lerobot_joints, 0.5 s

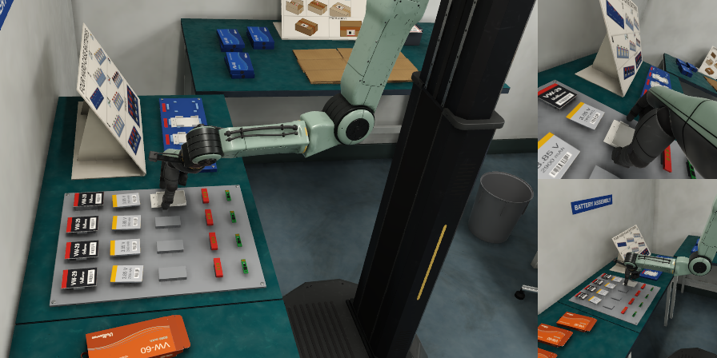R joints -8 4 87 -39 -84 104, 565 -67 33, 26 1 -97, 0 -100 -1, 40, tips 20 15 149, 20 97 150, 8 52 90, -14 49 80. Torso joints 773. Base. Camera 628 1054 911, -23 -77 -59, -97 21 9
{"j1.pos": -7.6, "j2.pos": 4.3, "j3.pos": 87.3, "j4.pos": -38.5, "j5.pos": -84.0, "j6.pos": 104.1, "grip.pos": 35, "thumb_x.pos": 19.9, "thumb_y.pos": 15.5, "thumb_z.pos": 148.8, "index_x.pos": 19.6, "index_y.pos": 96.6, "index_z.pos": 149.9, "middle_x.pos": 7.8, "middle_y.pos": 52.5, "middle_z.pos": 89.6, "ring_x.pos": -13.5, "ring_y.pos": 48.6, "ring_z.pos": 79.7, "t1.pos": 772.7, "forward.pos": 0.0, "left.pos": 0.0, "turn_left.pos": 0.0}

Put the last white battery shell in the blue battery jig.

{"j1.pos": -7.7, "j2.pos": 4.3, "j3.pos": 85.4, "j4.pos": -38.8, "j5.pos": -82.3, "j6.pos": 105.2, "grip.pos": 34, "thumb_x.pos": 19.9, "thumb_y.pos": 16.9, "thumb_z.pos": 148.8, "index_x.pos": 19.6, "index_y.pos": 95.2, "index_z.pos": 149.9, "middle_x.pos": 7.8, "middle_y.pos": 52.5, "middle_z.pos": 90.0, "ring_x.pos": -13.5, "ring_y.pos": 48.6, "ring_z.pos": 80.1, "t1.pos": 772.7, "forward.pos": 0.0, "left.pos": 0.0, "turn_left.pos": 0.0}
